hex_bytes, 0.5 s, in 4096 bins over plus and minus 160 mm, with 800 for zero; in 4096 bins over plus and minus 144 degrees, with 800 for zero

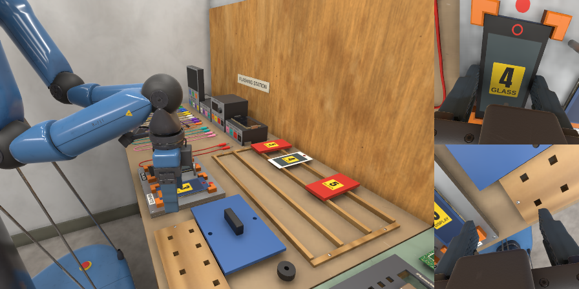R -103 328 454, 0 100 0, 4 0 -100, 76. L -154 383 689, 0 100 0, 40 0 -92, 65. Base. Camera 405, -1 42 91, 100 2 0

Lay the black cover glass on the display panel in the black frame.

800800800800800800305803801806800800800306800800800
